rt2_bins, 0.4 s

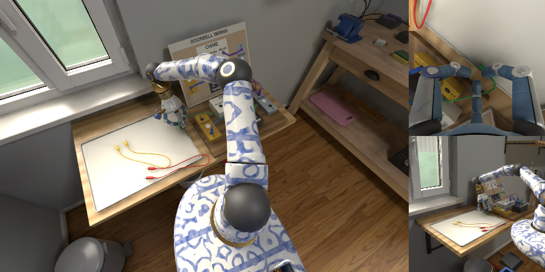R 510 50 876, -36 -18 -92, 91 17 -39, 21, tips 0 -20 131, 15 9 131, -16 9 131. Base. Camera 6 126 1538, 51 -19 -84, -35 -94 0

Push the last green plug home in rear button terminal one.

0 130 128 155 129 131 123 216 128 125 131 134 132 133 122 132 133 128 128 128
